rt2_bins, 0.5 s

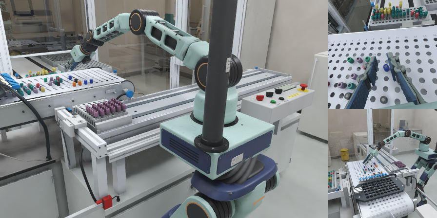R 922 117 128, 76 20 -61, 26 -96 1, 26. Base. Camera -480 624 472, 72 -59 -37, -63 -78 2

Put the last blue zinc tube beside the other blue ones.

0 129 127 105 128 128 128 206 128 128 128
